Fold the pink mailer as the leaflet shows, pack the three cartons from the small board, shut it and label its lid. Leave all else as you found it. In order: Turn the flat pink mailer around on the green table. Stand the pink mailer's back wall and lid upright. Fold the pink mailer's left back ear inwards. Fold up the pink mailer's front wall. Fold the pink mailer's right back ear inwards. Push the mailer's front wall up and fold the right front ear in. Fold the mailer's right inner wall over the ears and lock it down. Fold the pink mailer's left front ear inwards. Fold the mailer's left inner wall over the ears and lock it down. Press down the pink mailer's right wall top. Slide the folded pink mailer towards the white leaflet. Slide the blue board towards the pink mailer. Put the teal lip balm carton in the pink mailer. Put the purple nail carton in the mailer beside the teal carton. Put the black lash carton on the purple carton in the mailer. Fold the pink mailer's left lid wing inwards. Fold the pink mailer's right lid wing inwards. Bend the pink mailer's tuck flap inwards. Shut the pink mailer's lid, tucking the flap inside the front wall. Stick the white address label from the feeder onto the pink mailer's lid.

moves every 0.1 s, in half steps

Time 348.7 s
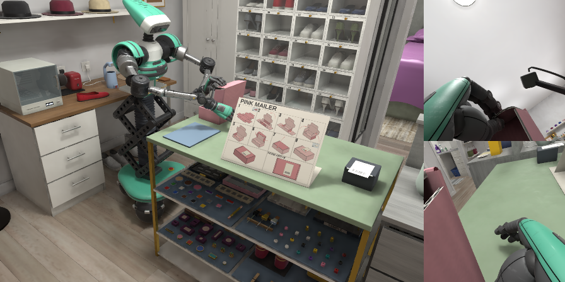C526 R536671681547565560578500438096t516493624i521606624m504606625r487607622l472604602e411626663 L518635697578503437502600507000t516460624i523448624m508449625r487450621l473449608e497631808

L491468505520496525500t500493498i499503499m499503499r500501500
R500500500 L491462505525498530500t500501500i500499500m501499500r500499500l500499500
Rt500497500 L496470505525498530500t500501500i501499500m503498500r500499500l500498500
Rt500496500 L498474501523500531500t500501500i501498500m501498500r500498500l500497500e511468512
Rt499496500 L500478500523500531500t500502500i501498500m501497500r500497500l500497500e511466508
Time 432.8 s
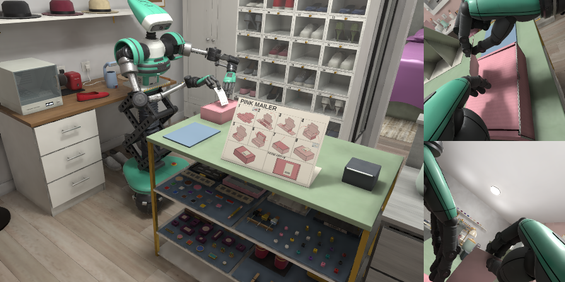C526 R515643719569547445537412471000t514542623i525551625m507552625r490543556l478542551e397666719 L529661745499600499520501598096t515522617i521384618m504384619r488383616l472388596e508620848

Rt504524488i495486493 L566476463518476495500m500499500e506466429
L545484474512484496500e502474452
L518492491
Ri493488494
hold
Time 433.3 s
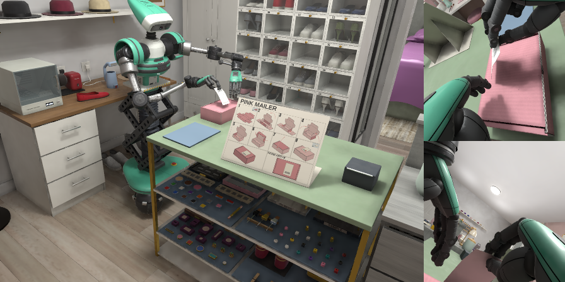C526 R515643719569547445537412471000t515542623i526550624m507552625r490543556l478542551e397666719 L537658741501600505511494599096t515522617i521384618m504384619r488383616l472388596e509615838

hold
Rt505524488i495486493
L501502497
hold
hold
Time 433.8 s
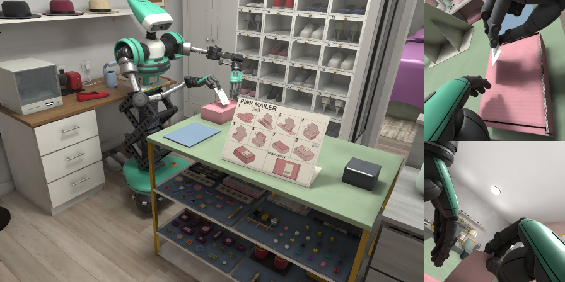C526 R515643719569547445537412471000t515542623i527550624m507552625r490543556l478542551e396666719 L537659740501600505511495599096t515522617i521384618m504384619r488383616l472388596e509615838

hold
R507508492507508492500
R515516485515516485500
R514524488512516489500
R507524496506508494500
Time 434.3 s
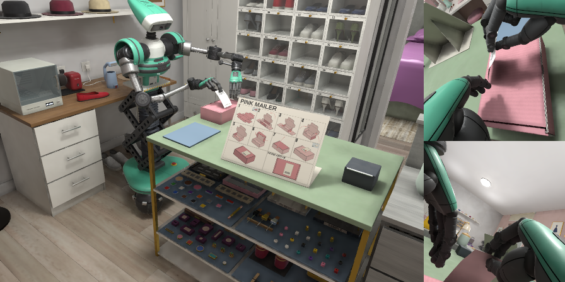C526 R517647717567547442528412461000t515542623i527550624m507552625r490543556l478542551e399667724 L537659740501600505511495599096t515522617i521384618m504384619r488383616l472388596e509615838

R496526505
R487522509
R482522514t505525488i492486493
R481524515
R483526516
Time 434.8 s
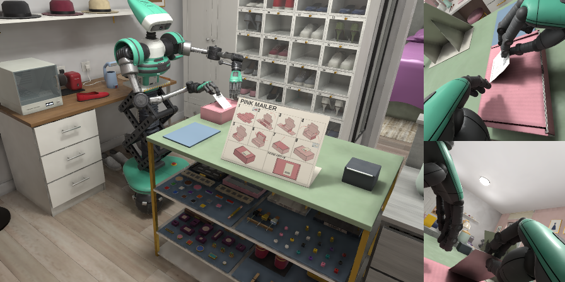C526 R514653720567547443528412461000t515542623i527550624m507552625r490543556l478542551e396669725 L537659740501600505511495599096t515522617i521384618m504384619r488383616l472388596e509615838

R486526512
R492516506
hold
Rt506525488i493485492
hold
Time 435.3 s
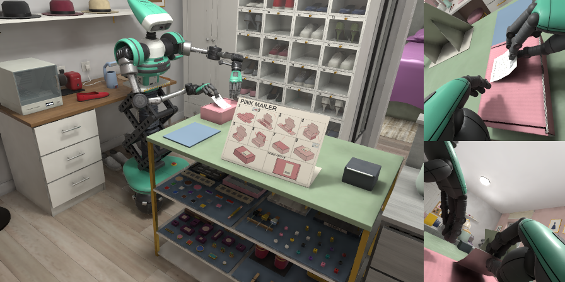C526 R512656721567547443528412461000t515542623i523551625m507552625r490543556l478542551e394670726 L537659740501600505511495599096t515522617i521384618m504384619r488383616l472388596e509615838

hold
hold
R498498501
hold
R498498501
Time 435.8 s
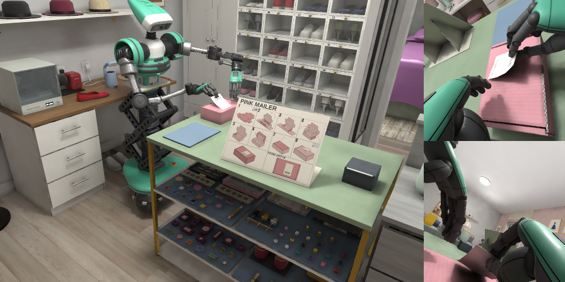C526 R512656721567547443528412461000t515542623i520551625m507551624r490543556l478542551e394670726 L537659740501600505511495599096t515522617i521384618m504384619r488383616l472388596e509615838

hold
hold
hold
R501498497494488506500
R501496497487478509500
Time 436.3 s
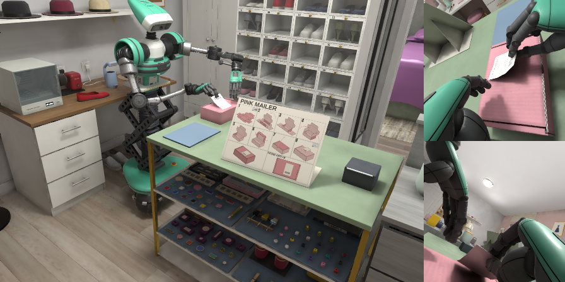C526 R512656721568547444530412463000t515542623i520551625m507551624r490543556l478542551e393670725 L537659740501600505511495599096t515522617i521384618m504384619r488383616l472388596e509615838

R498500496487478509500
R499508498492484506500
R500506500496492505500t505525488
hold
hold
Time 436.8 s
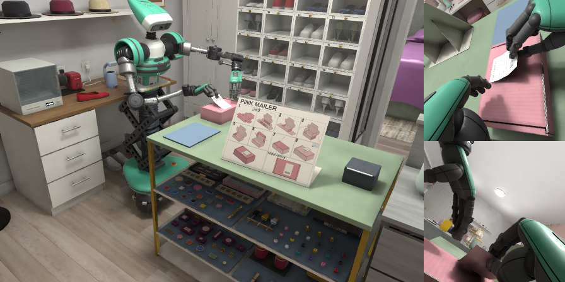C526 R512656721572547448539412474000t515542623i520551625m507551624r490543556l478542551e389668719 L537659740501600505511495599096t515522617i521384618m504384619r488383616l472388596e509615838

hold
R499508498505500504500 L485500488
R500514500510500511500t504524488e501498497 L471502475
R498516501512500514500 L463504468503502501500
R498516501512500514500 L463506468
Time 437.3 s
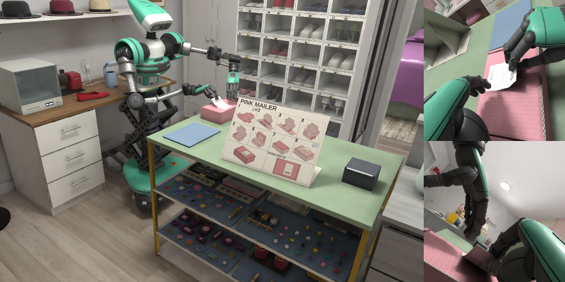C526 R512660721568555452545417468000t515542623i520551625m507550624r490543556l478542551e390668719 L532659735500600506512494599096t515522617i521384618m504384619r488383616l472388596e509615835

R498516501511500512500 L457512466502500499500
R498514501507500510500 L454518468
L465524478
R500504500501500502500 L482528487
Rt503524489 L493528495
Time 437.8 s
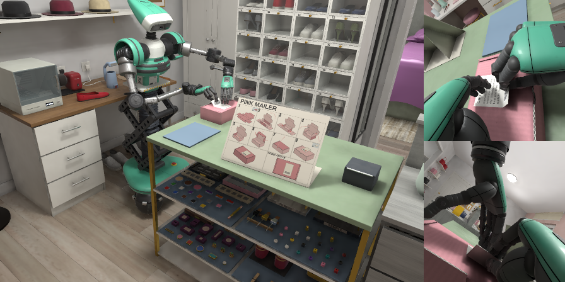C526 R512662721565561454550421465000t515542623i520551625m507550624r490543556l478542551e390668719 L524665729501600507512493599096t515522617i521384618m504384619r488383616l472388596e508617831

L497528499
L501524502
L501520502
L501518502
hold
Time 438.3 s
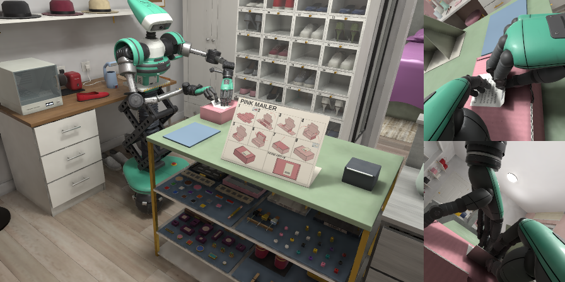C526 R512663721565561454550421465000t515541623i520551625m506550624r490543556l478542551e390668719 L523668729501600504512496599096t515522617i521384618m505384618r488383616l472388596e507620831

R500496500 L501516502
hold
Rt502519492i499486493m498489493 Lm499500502
Rt500507498i500496498m499496498
Rt500499500i501501500m500501500
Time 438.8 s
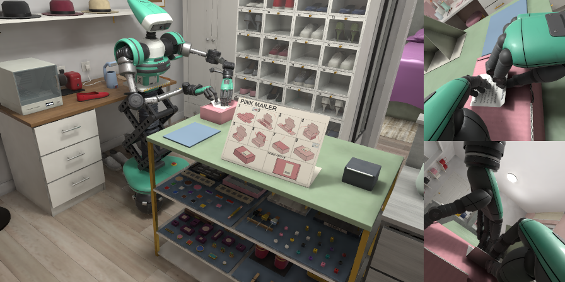C526 R512662721565561454550421465000t514539624i519550624m507550624r490543556l478542551e390668719 L523668729501600503512497599096t515522617i521384618m505384619r488383616l472388596e507620832

Ri501503501
Rt500499499i500503500m500503500 Lm498500502
Rt500499499i500503500m500503500
Rt500496499i500507500m500508500r500499501l500499501
Rt501493500i501509501m500509501r500497503l500500503
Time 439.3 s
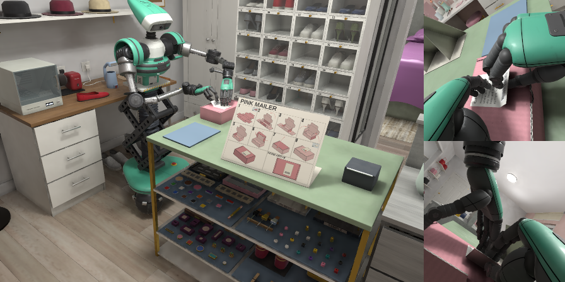C526 R512662721565561454550421465007t514534623i520556624m507557624r490542556l478542552e390668719 L523668729501600503512497599096t515522617i521384618m504384619r488383616l472388596e507620832

Rt501492501i502508501r500498506l500499504 Lm499499502
Rt501494501m499504501r500499504l501498506
Rt501496500i503502500r500500503
Rt501498500i502501500r500500502l500499502
Rr500500502l500500502
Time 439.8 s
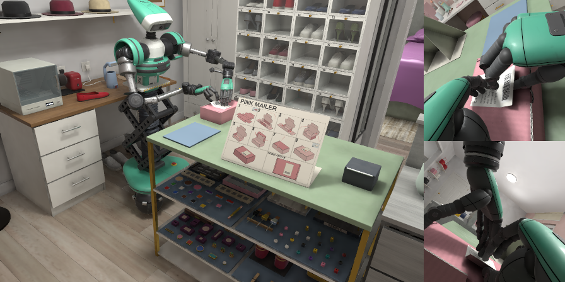C526 R512662721565561454550421465020t515527624i524562625m506562625r490540563l478540558e390668719 L523668729501600503512497599096t515522617i521384618m504384620r488383616l472388596e507620832

Rr500500502 Lm499499501
Rt501500501r500500502
Rr500500502 Lm499499500
Rt500501501r500500502l501499501
R503504496
R504506495t500501500
hold
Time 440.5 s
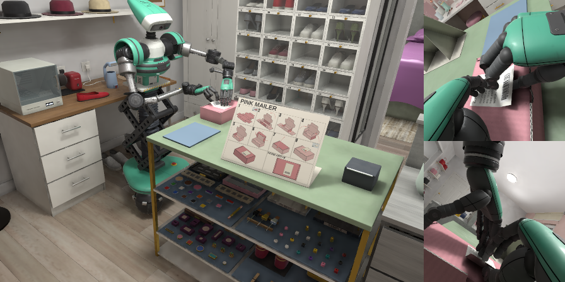C526 R512662721565561454550421465018t515529625i524563625m506562625r490540566l479539560e390668719 L523668729501600503512497599096t515522617i521384618m504383619r488383616l472388596e507620832

Rt501501500
hold
hold
R496500502 Lm500500501
R490498507t499499500
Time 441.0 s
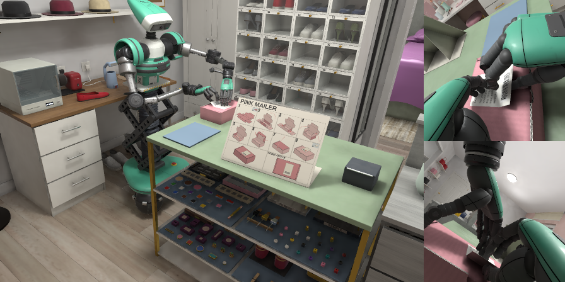C526 R512663721565561454550421465017t516531625i524563625m506562625r490540566l479539560e390668719 L523668729501600503512497599096t515522617i521384618m504383619r488383616l472388596e507620832

R492498506t499500500 Lm500500501
hold
R501500497t500501500 Lm500501502
hold
R499502498
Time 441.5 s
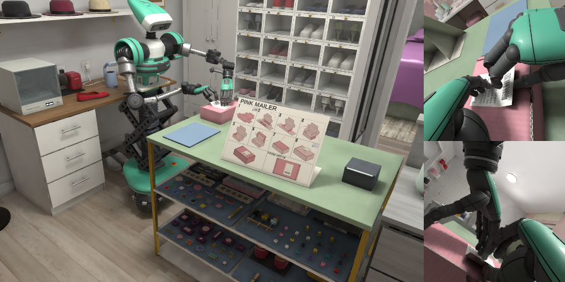C526 R510662722565561454550421465017t515530625i524563625m506562625r490540566l479539560e389668720 L523668729501600503512497599096t515522617i521384618m504383619r488383616l472388596e507620832

R496500505
R489500510
R482498514
R476498515 L500512500
R466496520e478504498 L501498497e501484486
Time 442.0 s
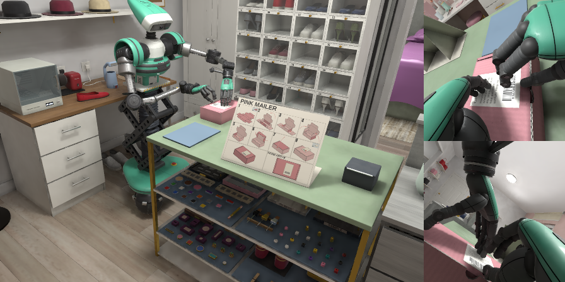C526 R506662725565561454550421465017t515531625i524563625m506562625r490540566l479539560e386669720 L523668729501600503512497599096t515522617i521384618m504383619r488383616l472388596e507620832

R455492522 L505482493
R453490509504500503500 L516482483
R458486493505502504500 L524490476m500500499
R458482477504504507500 L520508483
R458478468505504509500 L511518492
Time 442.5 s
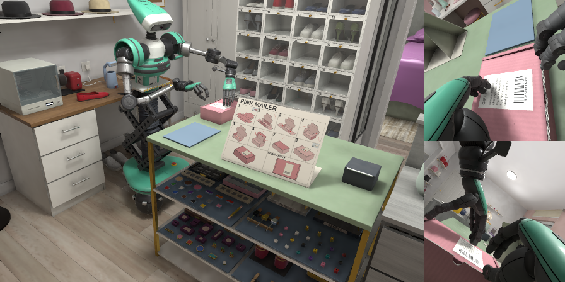C526 R495659726563564455551423462017t515531625i524563625m506562625r490540566l479539560e378669718 L527666725501600507512493599096t515522617i521384618m504384620r488383616l472388596e507617825

R453474459506504508500 L504520498
R451472454506504508500e463478465 L501518502
R449470441507504510500e461472455 L501518502m499499500
R451466429507504510500e457464453 L500514500
R449464416507504510500e449456450 L499498503
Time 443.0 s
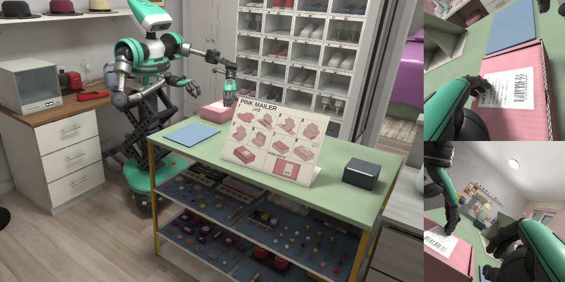C526 R482651712556571457556430456017t515531625i524563625m506562625r490540566l479539560e368663708 L528668725501600504512496599096t515522617i521384618m504384618r488383616l472388596e507619825

R452462414506504508500e447448451 L493482508
R468476444 L480478517m500500501
R487488480 L463484529
L444494548
R501498502498502501500 L434500560e510498570
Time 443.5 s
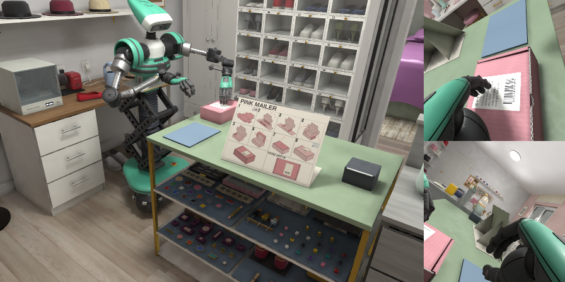C526 R475646700553574459558433453017t515531625i524563625m506562625r490540566l479539560e360656701 L520664731501600506512494599096t515522617i521384618m504383620r488383616l472388596e508618833

L449512545
R500500500 L473524521
L491528505
L498522501
hold
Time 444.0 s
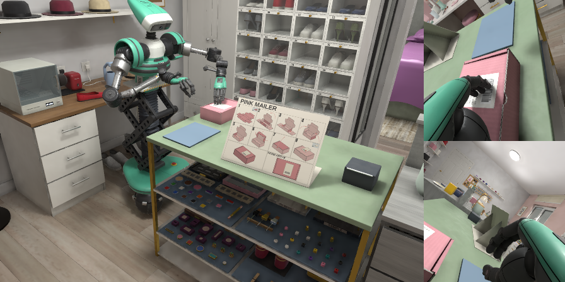C526 R475646701552574458558433453017t515531625i524563625m506562625r490540566l479539560e360656702 L513668737501600505511495599096t515522617i521384618m504384619r488383616l472388596e509619841

hold
hold
hold
L500492500
L498474501m500501501
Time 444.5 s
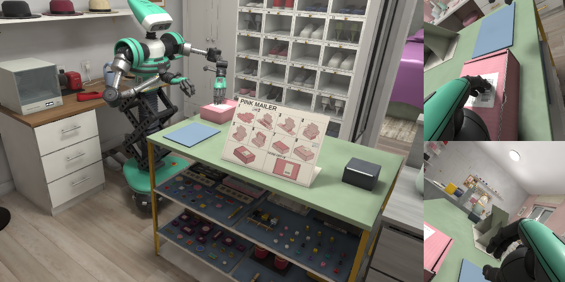C526 R475647701552574458558433453017t515531625i524563625m506562625r490540566l479539560e360656702 L513667737501600505512495599096t515522617i521384618m504383619r488383616l472388596e509619842

L497458504504498500500
L497454508500496500500
L504454520497492499500
L508456532498490501500
L514458544498490501500
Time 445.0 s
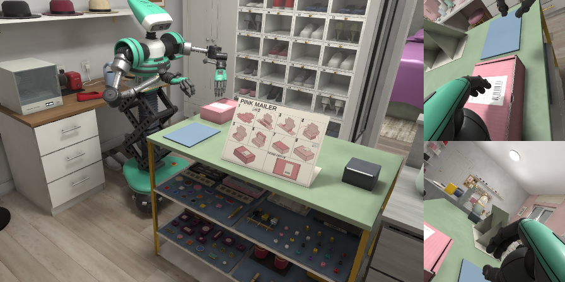C526 R475646701552574458558433453017t515531625i524563625m506562625r490540566l479539560e360656702 L514656742500600505506495600096t515522617i521384618m504384620r488383616l472388596e509615845

L518460556496490500500e498480560
L526462570496490500500e494480574
L529464580496490500500
L532466590496490502500
L532470590496490502500
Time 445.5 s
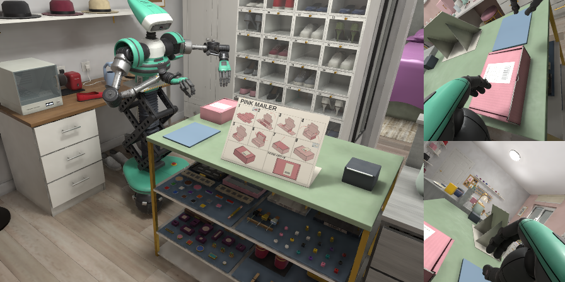C526 R475646701552574458558433453017t515531625i524563625m506562625r490540566l479539560e360656702 L520647759500600500497500600096t515522617i521384618m504384620r488383616l472388596e506611865

L521482561
hold
hold
L501500497
hold
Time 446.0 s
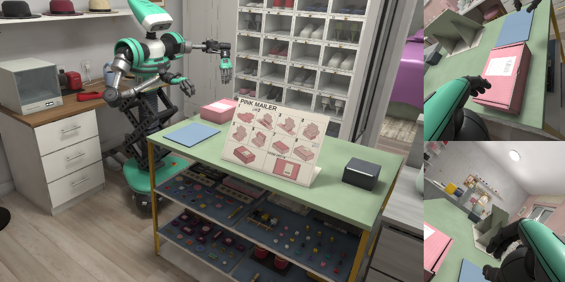C526 R475647700552574458558433453017t515531625i524563625m506562625r490540566l479539560e360656702 L523645767500600500495500600096t515522617i521384618m504384620r488383616l472388596e504610871

hold
hold
hold
hold
hold
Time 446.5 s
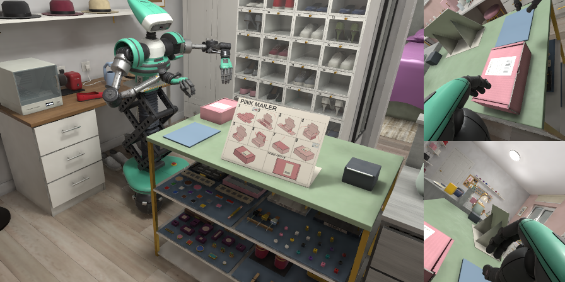C526 R475646701552574458558433453017t515531625i524563625m506562625r490540566l479539560e360656702 L523645767500600500495500600096t515522617i521384618m504384620r488383616l472388596e504610871

hold
hold
hold
hold
hold
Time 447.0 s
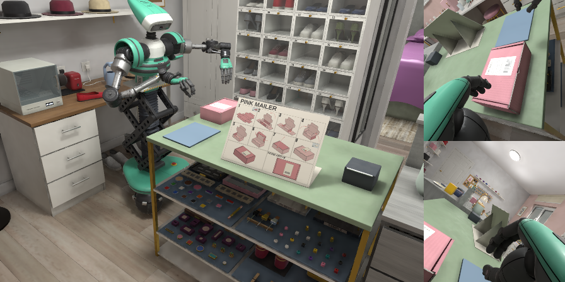C526 R475646701552574458558433453017t515531625i524563625m506562625r490540566l479539560e360656702 L523645767500600500495500600096t515522617i521384618m504384620r488383616l472388596e504610871

done
